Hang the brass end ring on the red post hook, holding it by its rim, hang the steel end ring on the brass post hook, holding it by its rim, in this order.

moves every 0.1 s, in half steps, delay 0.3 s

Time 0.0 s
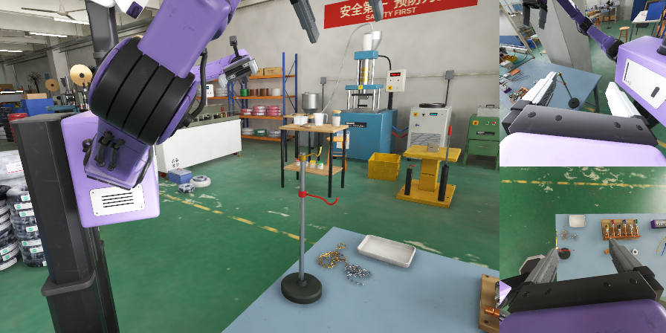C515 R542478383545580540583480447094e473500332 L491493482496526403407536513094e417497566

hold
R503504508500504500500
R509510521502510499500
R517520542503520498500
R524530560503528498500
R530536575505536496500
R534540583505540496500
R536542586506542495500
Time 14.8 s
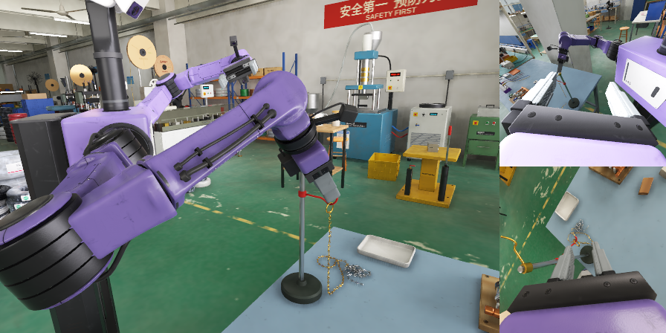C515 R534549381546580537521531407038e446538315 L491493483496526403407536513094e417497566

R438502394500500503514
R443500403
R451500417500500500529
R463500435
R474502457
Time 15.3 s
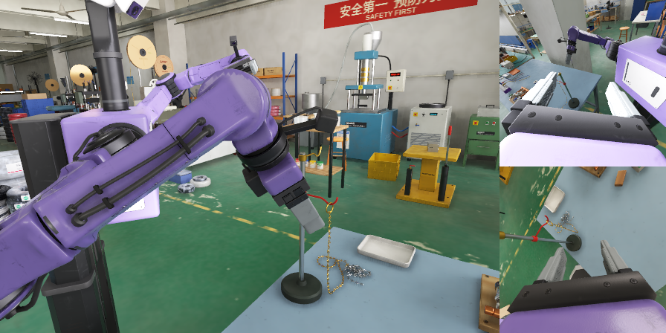C515 R520549356546580537521531407065e424546317 L491493482496526403407536513094e417497566

R487502477
hold
R499500498498500501500
R500500500
hold
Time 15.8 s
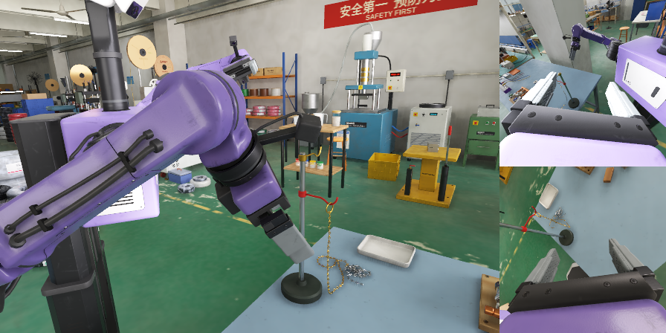C515 R514549347546580538521531407094e417548319 L491493482496526403407536513094e417497566

hold
hold
R500508500e497504500 L500508500e500510500
R500524500e497520500 L500524500e500524500
R500542500e497536500 L500542500e500540500
R500554500e498550501 L500554500e498550501
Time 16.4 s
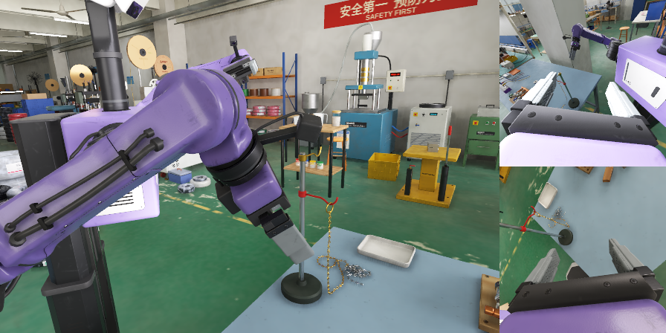C515 R514549347546581537521531407094e417548319 L491493482496526403407536513094e417497566

R500562500e497554502 L500562500e500554503
R500556500e497552502 L500558500e500552503
R500546500e500546500 L498548501e500546500
R500544500e500546500 L498544501e500546500
R500544500e502546499 L500542500e500546500
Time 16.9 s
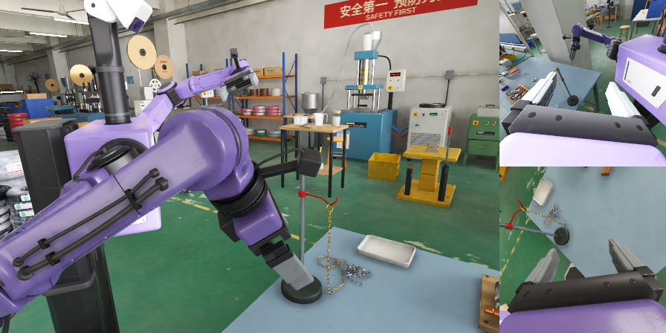C515 R515561347546581537521531407094e416558319 L491505482496526403407536513094e417508567

R500546500e500546500 L500544500e500546500
R500544500e500546500 L500544500e500544500
R500544500e500544500 L500544500e500544500
R500536500e503542498 L500536500e500542497
R500522500e505530496 L500522500e500532497
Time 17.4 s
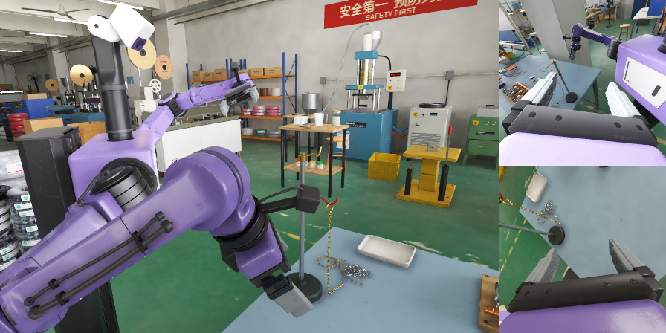C515 R515572347546581537521531407094e416569319 L491516482496526403407536513094e417518567

hold
hold
hold
hold
hold
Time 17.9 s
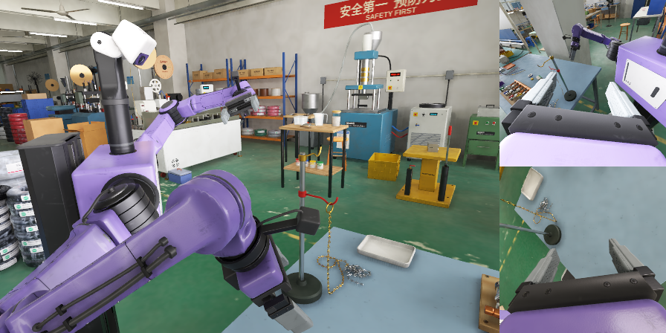C515 R515576346546581537521531407094e417574319 L491520482496526403407536513094e417524566

hold
L508500497498498501500
L520496490496496501500
L541492478491490502500
L566490467486484501500
L588490457481478505500
L610492450478472504500
